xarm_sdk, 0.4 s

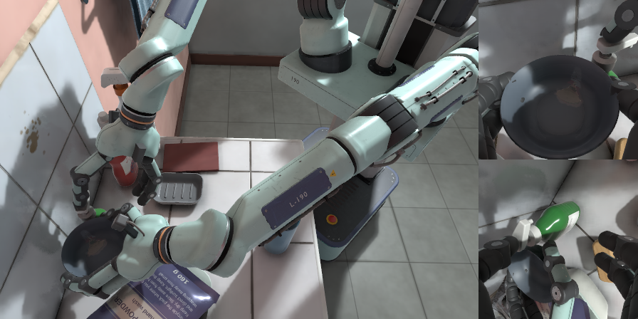R 864 -118 947, 53 0 -85, -83 20 -52, 99, tips 0 -62 177, 15 60 178, -15 60 178. L 951 -58 924, 51 -71 -48, -82 -58 -1, 102, tips 0 66 177, 15 -60 178, -15 -56 178. Camera 931 296 1523, -44 -42 -79, -71 70 3
right.set_servo_cartesian([864.2, -118.5, 946.8, -148.6, 5.9, -99.9])
right.set_gripper_position(555)
right.move_thumb(0.0, -61.7, 176.8)
right.move_index(15.2, 60.2, 178.0)
right.move_middle(-15.2, 60.2, 178.0)
left.set_servo_cartesian([950.5, -58.2, 924.3, -178.5, -61.2, -56.1])
left.set_gripper_position(567)
left.move_thumb(0.0, 66.1, 176.7)
left.move_index(15.2, -60.1, 177.8)
left.move_middle(-15.2, -55.8, 178.1)

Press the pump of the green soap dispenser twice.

right.set_servo_cartesian([862.5, -118.5, 962.7, -150.6, 5.8, -100.2])
right.set_gripper_position(506)
right.move_thumb(0.0, -52.5, 177.7)
right.move_index(15.2, 61.0, 178.0)
right.move_middle(-15.2, 61.0, 178.0)
left.set_servo_cartesian([951.3, -58.3, 923.3, -178.6, -61.1, -56.0])
left.set_gripper_position(485)
left.move_thumb(0.0, 57.3, 177.5)
left.move_index(15.2, -49.0, 178.1)
left.move_middle(-15.2, -48.3, 178.0)
